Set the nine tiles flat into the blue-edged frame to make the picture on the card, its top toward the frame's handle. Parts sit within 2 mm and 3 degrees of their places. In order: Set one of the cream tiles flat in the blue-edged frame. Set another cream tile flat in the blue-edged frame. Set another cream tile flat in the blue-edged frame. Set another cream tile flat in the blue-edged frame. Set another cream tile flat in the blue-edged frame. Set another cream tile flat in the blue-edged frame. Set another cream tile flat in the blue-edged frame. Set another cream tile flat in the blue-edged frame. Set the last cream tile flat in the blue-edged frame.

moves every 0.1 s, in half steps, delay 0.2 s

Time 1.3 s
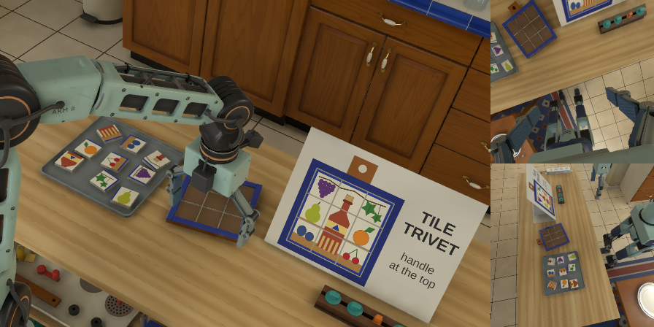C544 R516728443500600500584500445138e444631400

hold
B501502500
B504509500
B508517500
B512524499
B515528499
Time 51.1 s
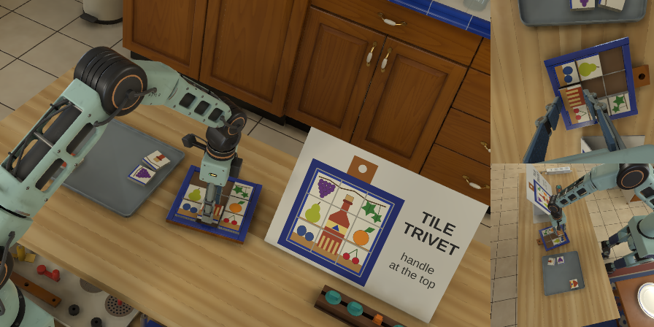C544 R523790510500600500526500597051e470668463

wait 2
R500508500
R500516500
R502520501
R502516501
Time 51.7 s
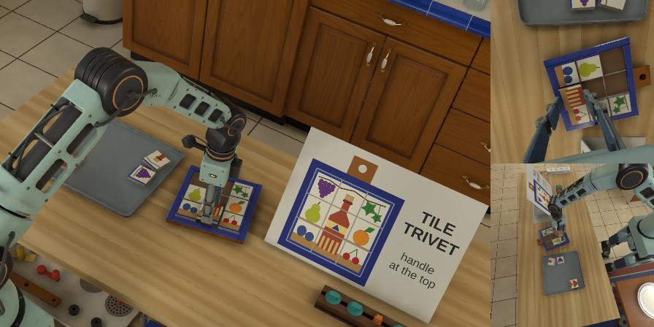C544 R523792510500600500525500597051e471670463

R500508500
R500504500502500501510
R500502500500500500506
hold
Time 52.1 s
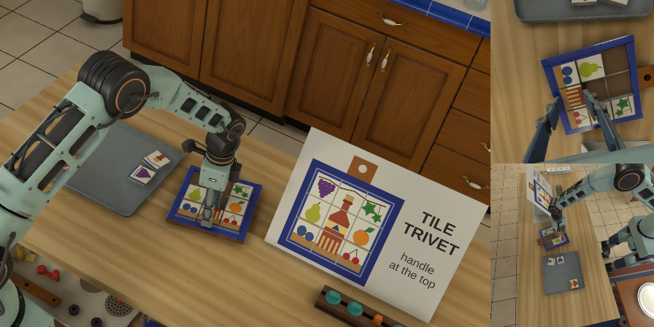C544 R523794510500600500525500597051e472671464

hold
hold
hold
R500486500
R497470501500500500463
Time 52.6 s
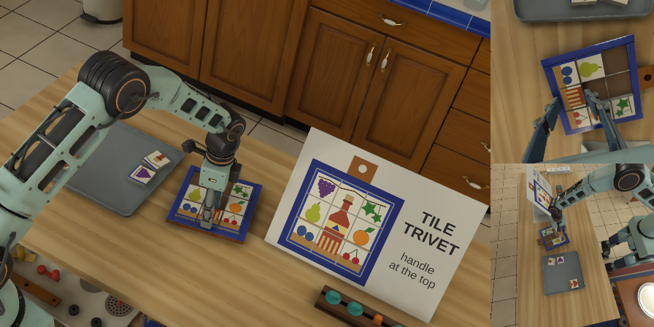C544 R523794510500600500526500597057e472671464

R494464504
R485470512500502500500
R469476523499506502500
R450482536500508500500
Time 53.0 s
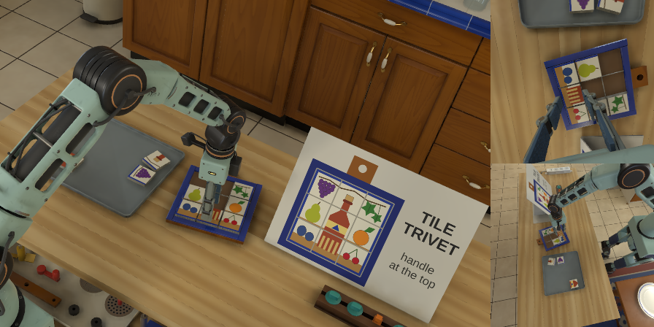C544 R522789510500600500526500597042e470668462

R432488551500508500500
R418494561500510500500
R413498563500512500500e447500532
R411502562500512500500e444504534
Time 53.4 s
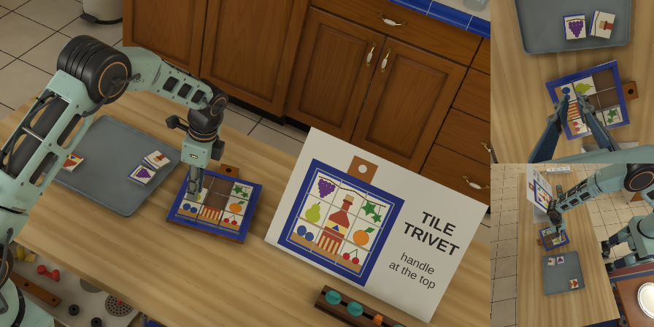C544 R510785519500600500531500595020e464665465

R410504564500512500500
R415508564500512500500
R426514555500510500500
R441520541500508500500
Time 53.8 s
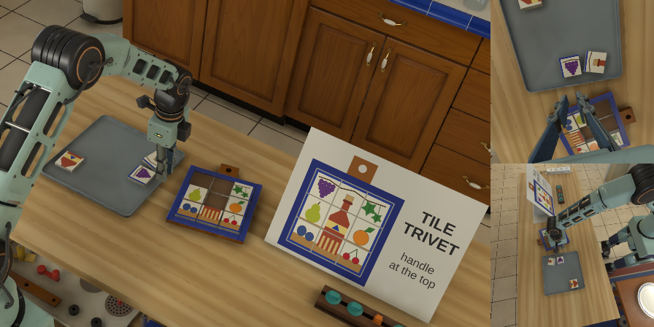C544 R488786535500600500541500591020e450667473

R461522527
R480516516502502501500
R492512506
R497508501
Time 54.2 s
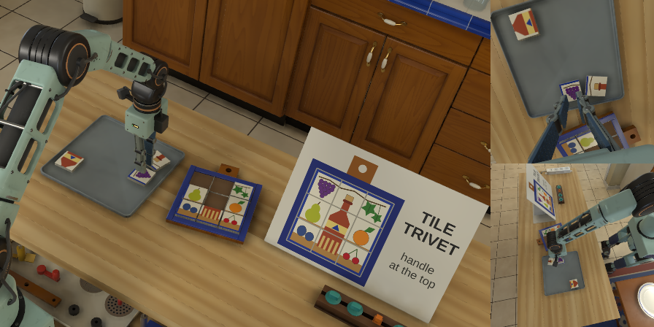C544 R479790541500600500545500590020e446670477

hold
hold
hold
hold
hold
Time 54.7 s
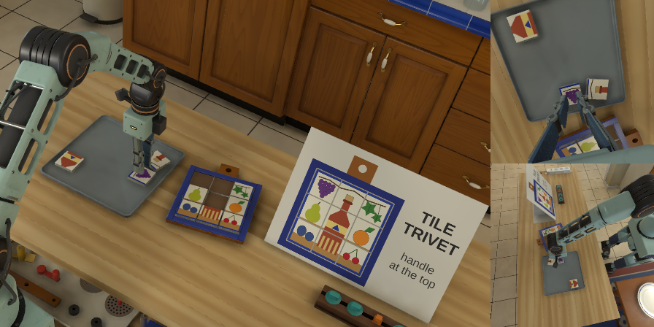C544 R479791541500600501545499589020e445671478

R499512497
R497522497
R498524499
R500518500
R500512500
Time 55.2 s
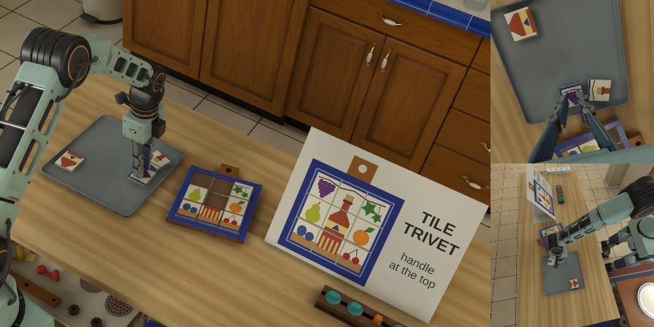C544 R478794541500600501545500589020e446672479

hold
R499502497
R498500495
R495500490
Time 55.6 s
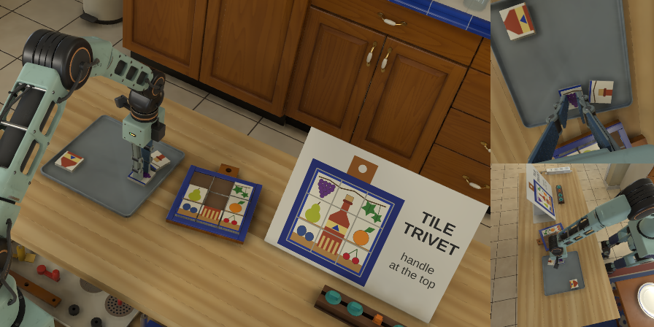C544 R478796541500600501545499589020e446673479

R493500489
R495500490
R498500493
R499494496
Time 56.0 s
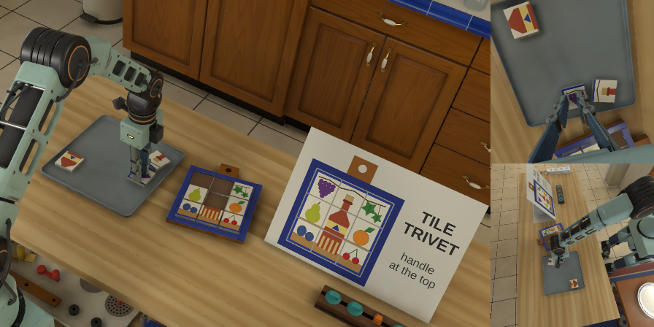C544 R477796539500600501545499589020e446672478

R498484499499500502538
R500478500
R502478501500500500500
R500486500
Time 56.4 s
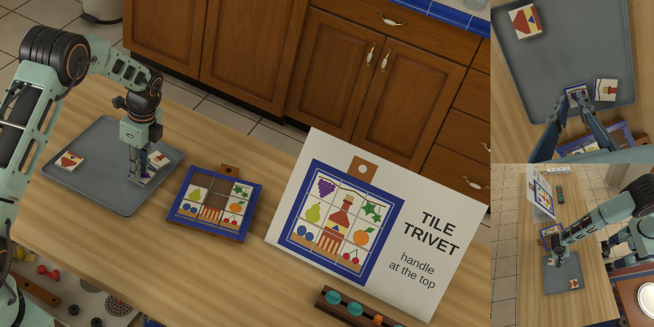C544 R477793538499600501545500589027e446669477

R498494499
R500498500
hold
hold
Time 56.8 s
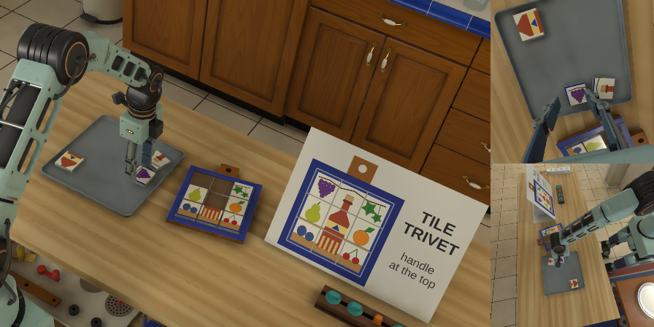C544 R477791538500600501545500589058e445668476

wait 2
R505506510500500500462
R509512518
R506518513
R502518505e496514511
R500514500
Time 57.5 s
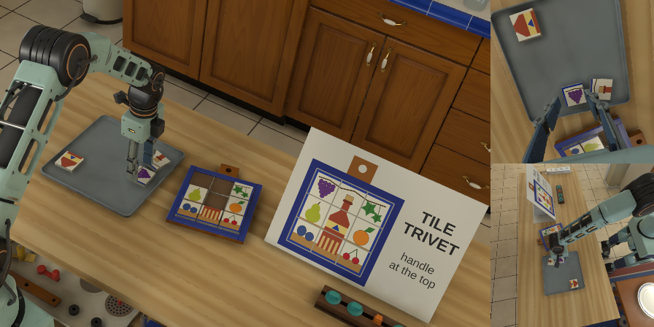C544 R478792540500600500545500589053e446671478

R500512500
R500508500
R500504500
R496502499
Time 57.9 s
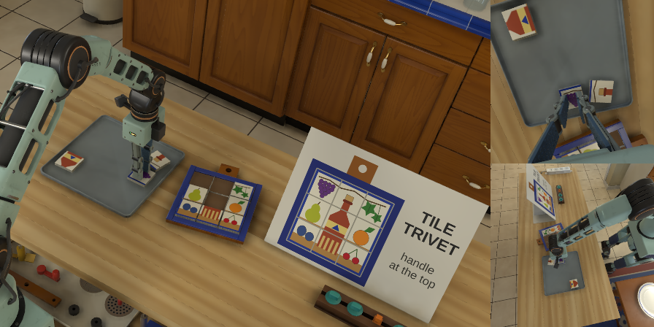C544 R478796541499600500545500589020e446673479

R495502496
R492502493
R490502492
R492502493
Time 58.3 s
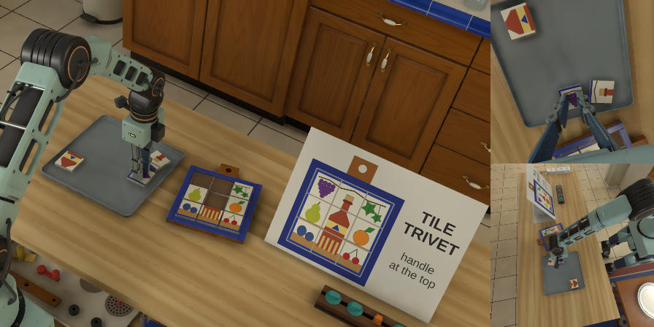C544 R478796540500600501545499589020e445672479

R495500496
R497494497
R498486499500500500538
R500480500
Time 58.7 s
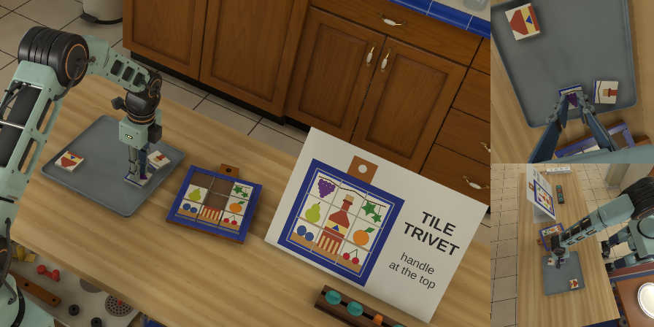C544 R476796539500600501545499589020e445671479

R502478501
R502484501
R500492500
hold
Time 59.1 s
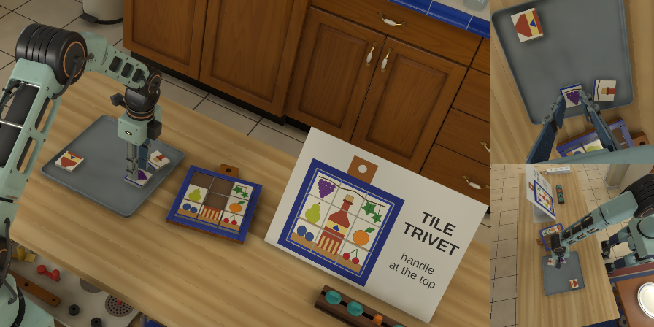C544 R476792539500600501545499589039e444669477

hold
hold
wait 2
R499512502
R501522503
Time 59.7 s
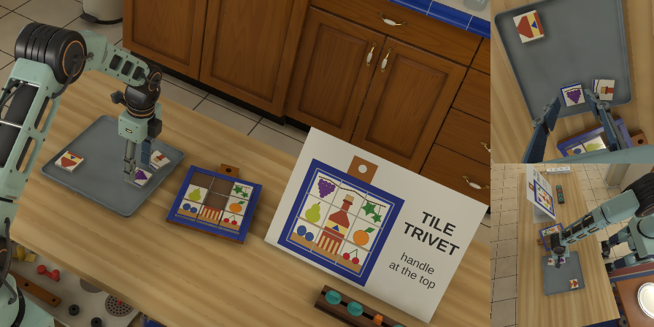C544 R476791539500600501545499589058e444669477

R502524501
R500520500
R500512500
R500508500
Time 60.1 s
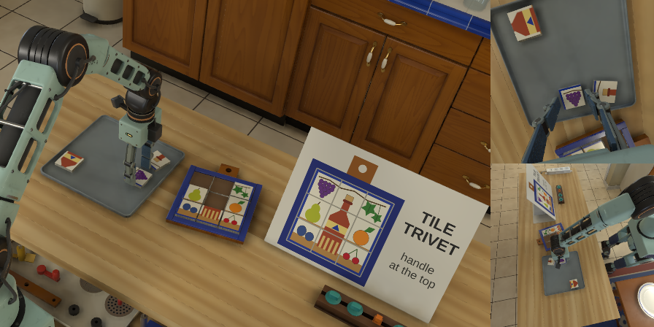C544 R476796539500600501545500589058e445671478

hold
hold
R500500500500502500489
hold
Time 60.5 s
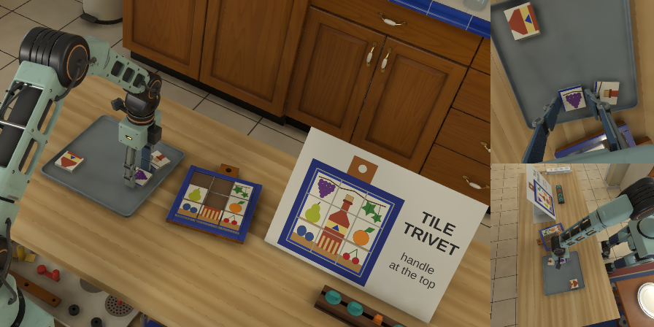C544 R476797539500600501545499589058e445672479

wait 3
R500500500500500500495
hold
hold
R500484500
R500468500
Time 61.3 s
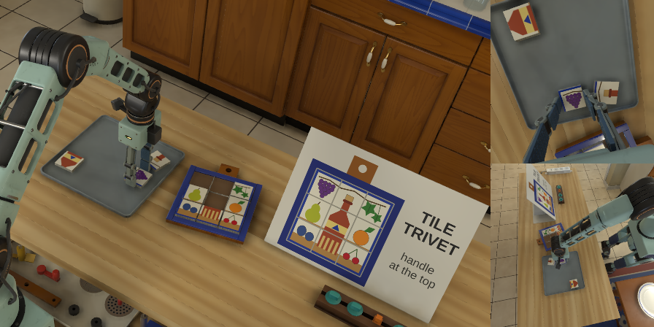C544 R476797539500600501546499589051e445672479

R506460500500504500500
R513460500500512500500
R529466502498528499500
R546472501500544500500
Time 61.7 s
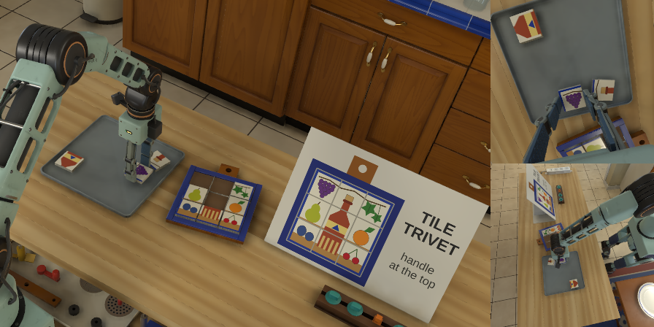C544 R477791539500600501548499588051e444668476

R563484501500560500500
R576494501500572500500
R582500501500578500500e522538516
R582500503500578500500
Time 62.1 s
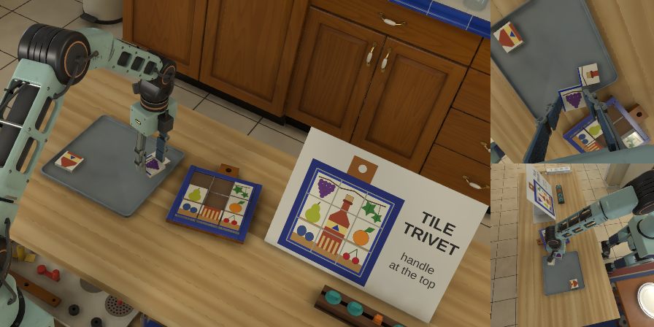C544 R488785539500600500576500564051e448671477

R578502501501578498500
R580506500501576498500
R568512500501564498500
R555516500501554498500
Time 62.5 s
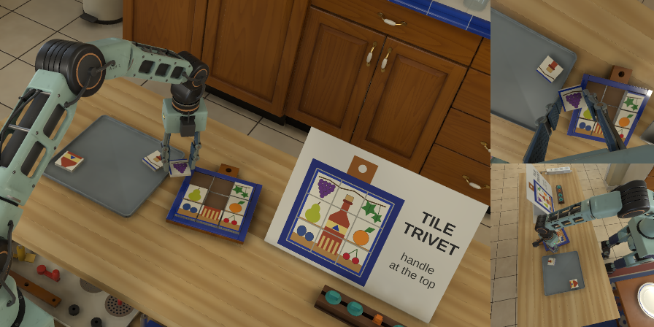C544 R503786540500600500598500517051e452678480

R535516502501536498500
R519514500500520500500
R508510501
R502506501
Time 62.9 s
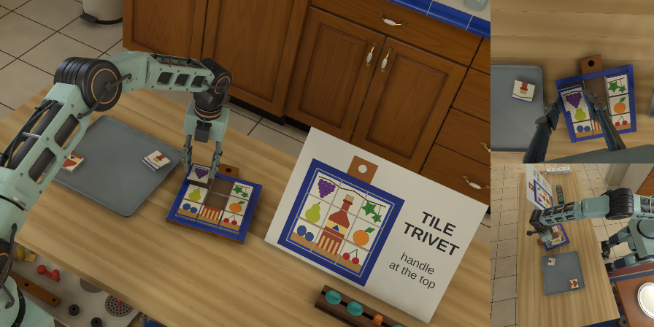C544 R515789540500600500598500478051e458687481

R500504500
hold
hold
hold
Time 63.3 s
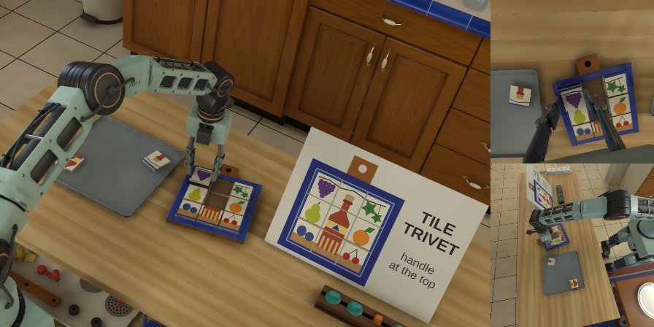C544 R516790540500600500597500475051e459689482

hold
R500508500
R499518502500502500500
R500520500
R500516500
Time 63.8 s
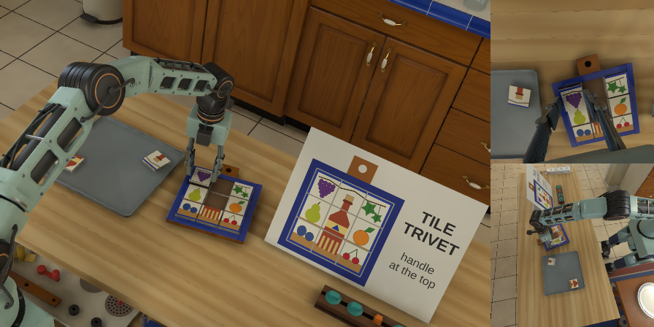C544 R516792540500600500597500475051e459689482

R500508500
R500504500501500498510
R500502500500500500506
R500502500
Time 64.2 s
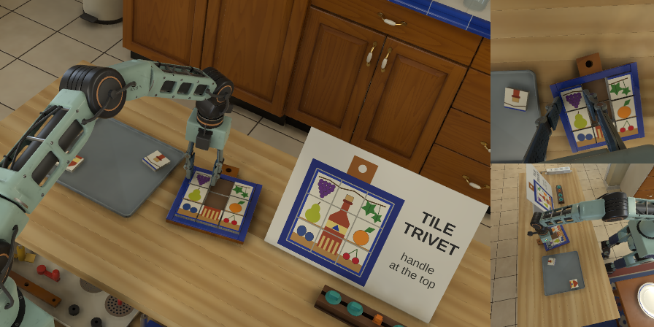C544 R516794540500600500597500474051e460691482

hold
hold
hold
R500484500
R500470500500498500500
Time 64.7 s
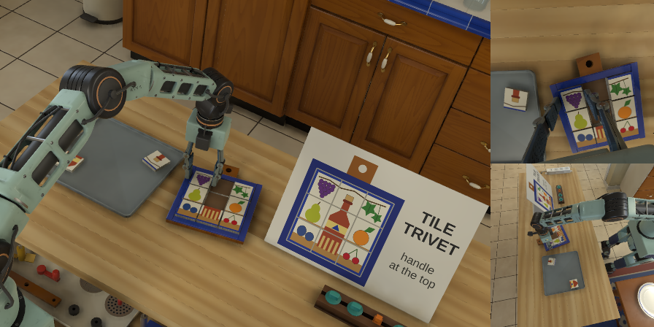C544 R516795540500600500597500474057e460691482

R495464502501494498500
R487468506500486500500
R471472516500472500500
R456480523500456500500e475484506
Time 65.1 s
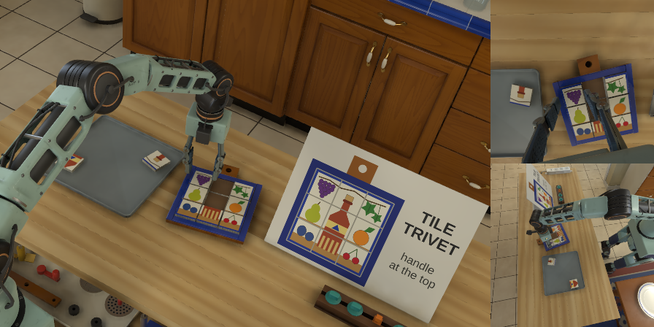C544 R516789540501600501597499477057e459688481

R438488532500438500500
R428494538500426500500
R422502541499422502500
R426508538499426502500
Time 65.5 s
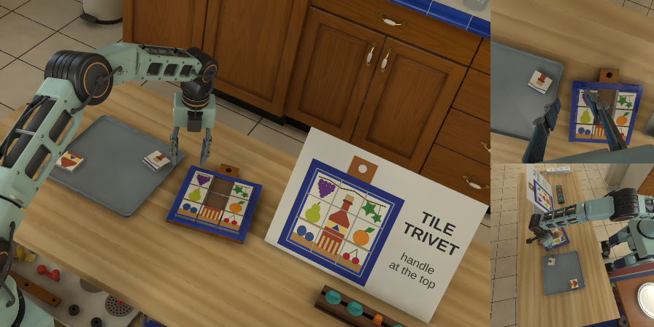C544 R505785546500600501599499516057e454684482

R433516534500432500500
R447518526500446500500
R466520518500464500500
R484518509500482500500
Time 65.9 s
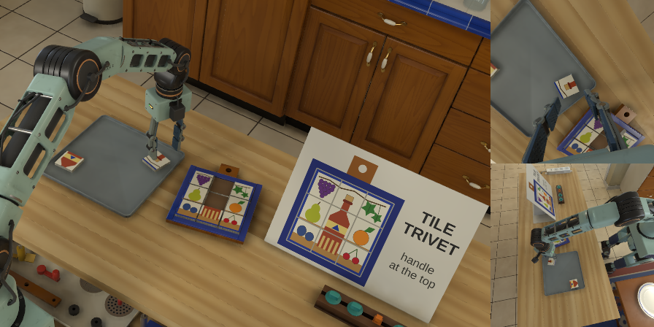C544 R488788554500600500575500567057e448684484

R492514504500492500500
R497508501
hold
hold
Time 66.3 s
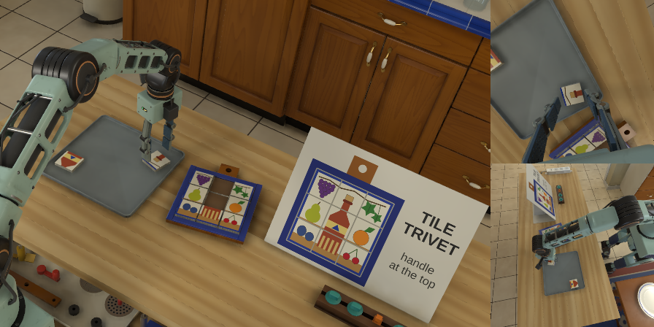C544 R486791556500600500568500573057e448685485

hold
hold
R500500500
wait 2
R500514500
R501526498500502500500
R503528499
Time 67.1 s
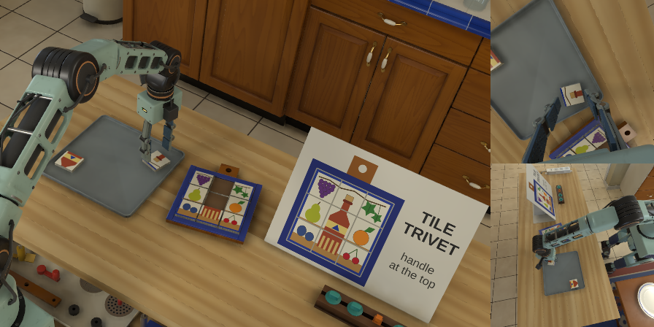C544 R486791556500600500568499573057e448685485

R501522498
R500516500
hold
R500502500
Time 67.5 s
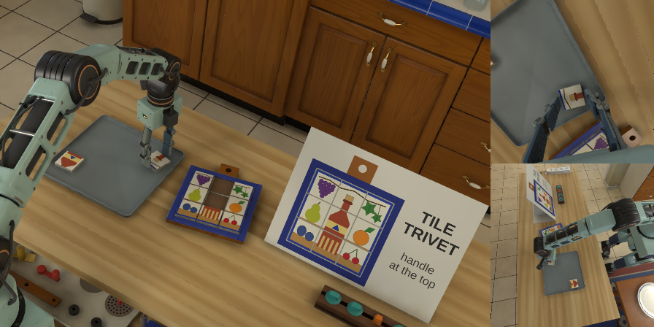C544 R486796555500600500569500572057e448688486

hold
R500500500500500500491
hold
hold
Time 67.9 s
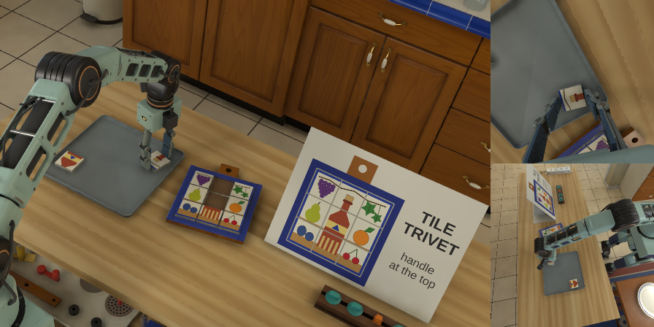C544 R486797555500600500569500572057e449689486

hold
hold
R500500500500500500495
hold
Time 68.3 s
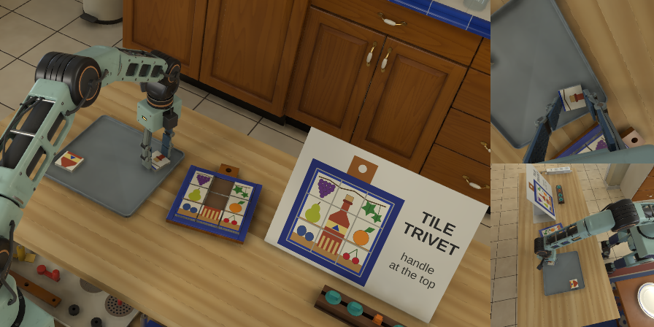C544 R486797555500600500569500572051e449689486

hold
R500484500
R500468500
R503460499500506500500
R508462496499514502500e494484494
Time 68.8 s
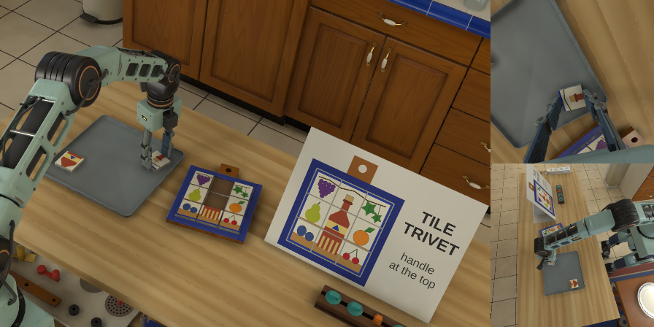C544 R486795555500600501569499572051e448687485

R517468493499528502500
R527474490500544500500
R537486485501562498500
R543492481500574500500
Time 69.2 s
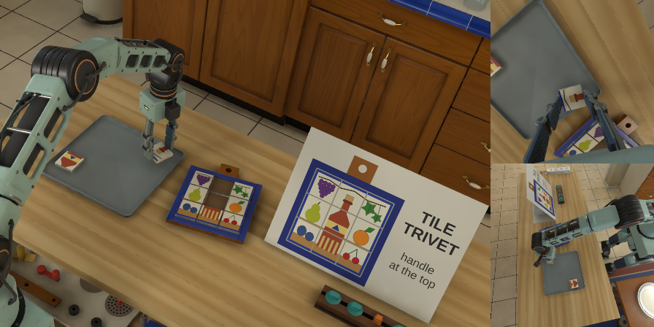C544 R488788555500600501577500564051e448684484

R546498478500580500500
R548500478500582500500
R545500480498582499500
R547500480498582499500
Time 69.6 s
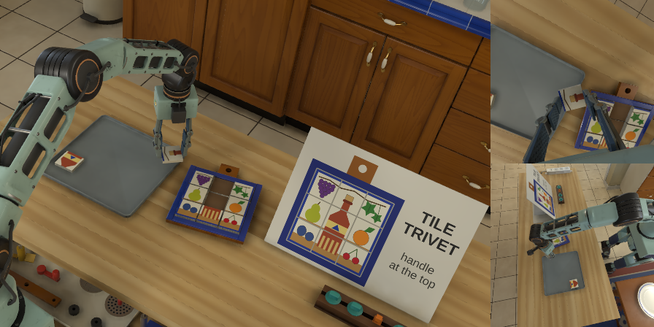C544 R497786551500600501599500517051e450684484

R547500480501582498500
R547500480501580498500e509516503
R548500478501582498500
R548500478500582500500
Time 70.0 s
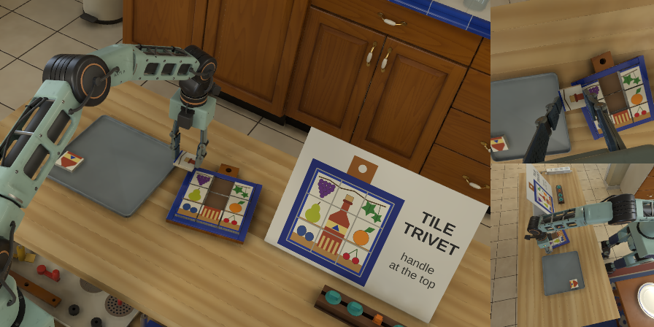C544 R508786546500600500586500450051e453688484

R548498478500582500500
R547500480501584498500
R544504481501580498500
R543508479500578500500
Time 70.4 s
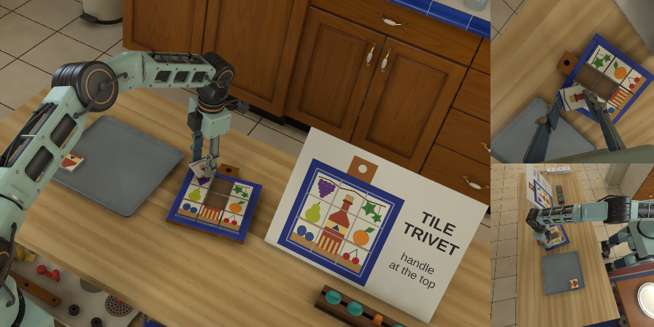C544 R519786541500600500541500409051e458692484

R540510482500568500500
R532514486501554498500
R520516492501536498500
R510514495500520500500
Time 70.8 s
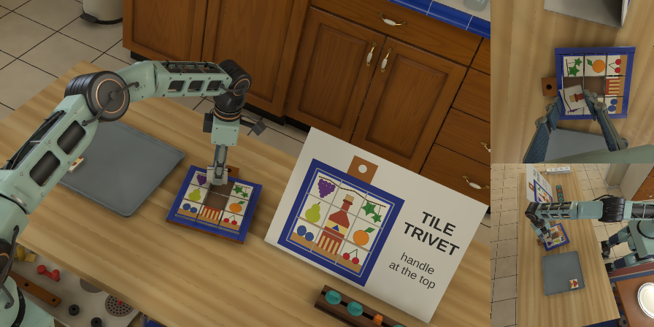C544 R527787538500600500493500400051e462696483

R504510499
R500506500500502500500
hold
R500502500
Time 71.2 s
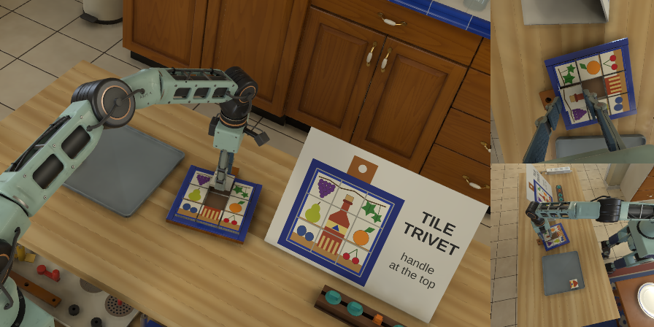C544 R530790536500600500475500403051e464699482

hold
hold
hold
R500508500
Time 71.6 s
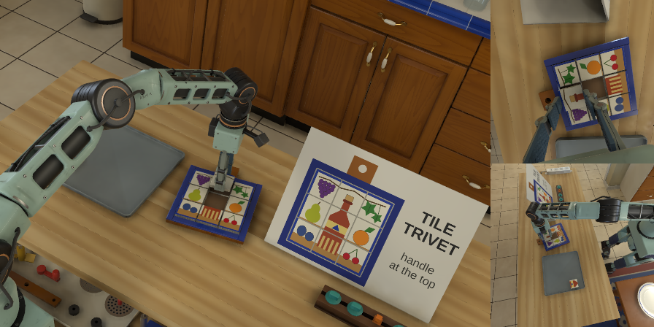C544 R530791536500600500475500403051e464699483

R503516499
R503520499
R502514501
R500508500
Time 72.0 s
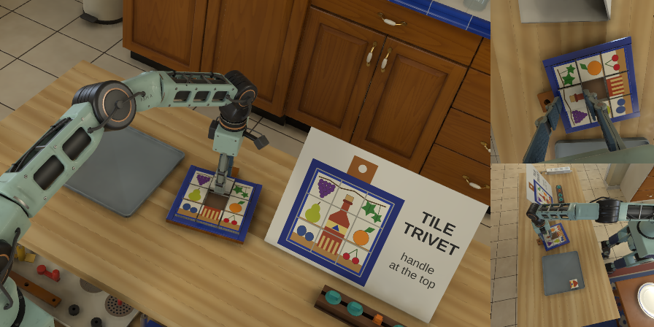C544 R530794536500600499475500403051e465700483

R500504500500502500510
R500504500500502500506
hold
hold
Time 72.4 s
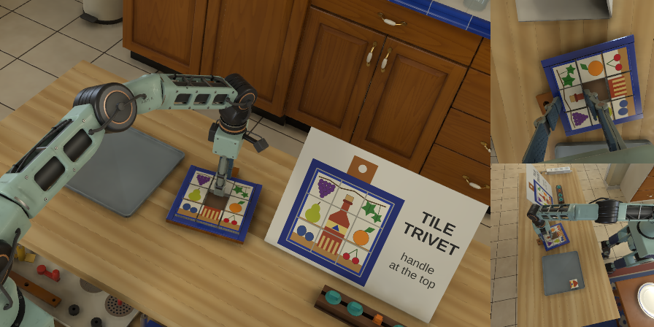C544 R530795536500600500474500404059e465701483

hold
hold
R500486500
R498470499e489488502
R491462501e484478503
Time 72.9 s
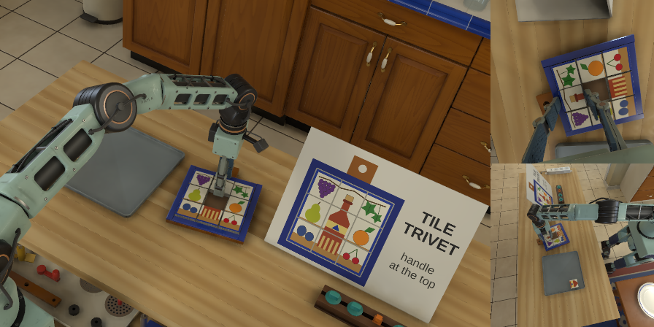C544 R530795536500600500474500404057e465701483

R480466504e480470502
R458474505500502500500e458460507
R434478507500504500500
R409484511498506499500
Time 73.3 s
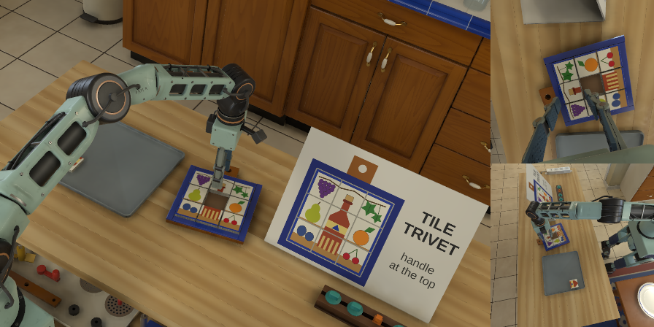C544 R527787536500600500473500404057e462696483

R392492513498506499500
R381498514500506500500
R381498514500506500500
R381498514499506502500e413472502
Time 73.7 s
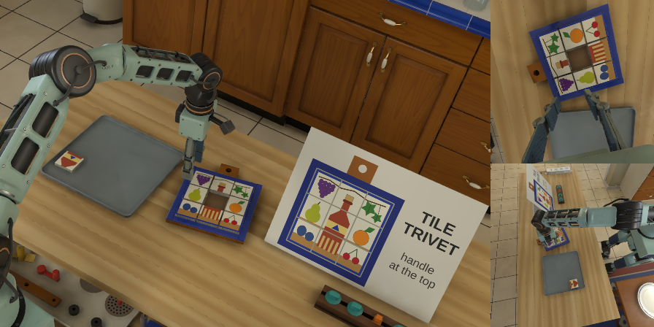C544 R506785539501600500470500405057e446686486

R383500515497506501500e416480499
R380500516498508499500e419480495
R381500514500508500500e423482490
R383500513499506502500
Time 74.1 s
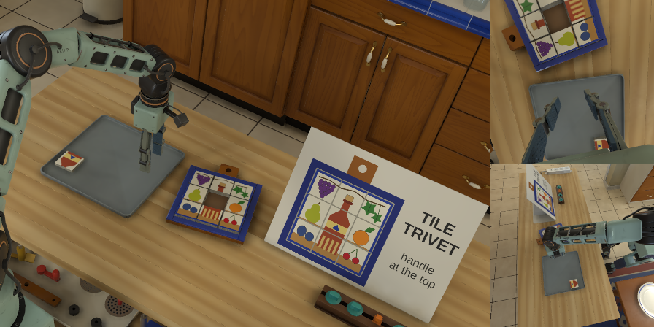C544 R480785542501600500465500406057e427678486

R381500514499506502500
R380502516500506500500
R387508514498506499500
R399516512499506502500
